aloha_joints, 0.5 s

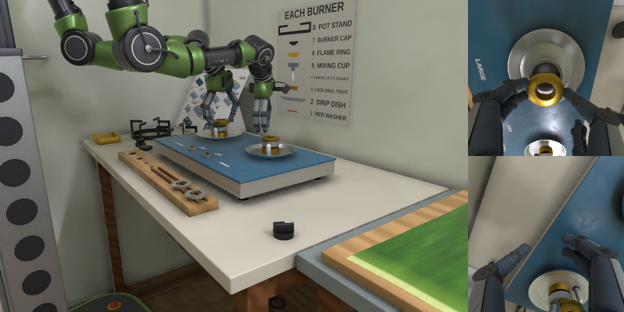R joints 8 5 90 25 -63 138, 556 -251 921, 0 0 -100, -88 -47 0, 49, tips 0 -34 145, 12 32 147, -12 32 146. L joints -48 14 82 -23 -63 -143, 467 -148 943, 0 1 -100, 96 -27 0, 52, tips 0 35 145, 12 -34 147, -12 -34 147. Torso joints 782. Base. Camera -264 -991 1131, 65 71 -27, 73 -69 -3
[-0.837, 0.240, 1.436, -0.405, -1.094, -2.499, 0.41, 0.000, 0.035, 0.145, 0.012, -0.034, 0.147, -0.012, -0.034, 0.147, 0.147, 0.088, 1.568, 0.437, -1.099, 2.417, 0.39, 0.000, -0.034, 0.145, 0.012, 0.032, 0.147, -0.012, 0.032, 0.146, 0.782, 0.000, 0.000, 0.000]

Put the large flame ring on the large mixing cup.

[-0.835, 0.241, 1.430, -0.405, -1.084, -2.496, 0.30, 0.000, 0.023, 0.143, 0.012, -0.025, 0.145, -0.012, -0.025, 0.146, 0.147, 0.089, 1.568, 0.438, -1.099, 2.416, 0.39, 0.000, -0.034, 0.145, 0.012, 0.032, 0.147, -0.012, 0.032, 0.146, 0.782, 0.000, 0.000, 0.000]
